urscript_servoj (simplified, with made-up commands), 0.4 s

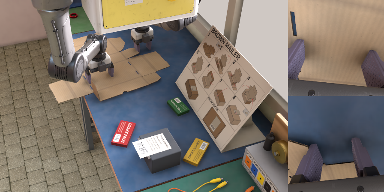R joints 24 3 -18 46 9 -69 4, 509 -198 877, 0 -3 -100, 13 -99 3, 50. L joints 6 1 -34 71 4 -76 40, 369 57 875, 0 0 -100, 13 -99 0, 94. Torso joints 667. Base. Camera -941 333 1916, 71 -26 -66, -35 -94 0
right: servoj([0.4263, 0.0535, -0.3122, 0.7992, 0.1595, -1.2070, 0.0734])
right: rq_move(120)
left: servoj([0.1134, 0.0120, -0.5929, 1.2409, 0.0753, -1.3298, 0.7056])
left: rq_move(1)
set_torso([0.667])
set_base([0.000, 0.000, 0.0000])

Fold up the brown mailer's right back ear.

right: servoj([0.3687, 0.0402, -0.3275, 1.0238, 0.1334, -1.3723, 0.1325])
right: rq_move(118)
left: servoj([0.1171, 0.0101, -0.5943, 1.2067, 0.0756, -1.2996, 0.7006])
set_torso([0.666])
set_base([0.000, 0.000, 0.0001])
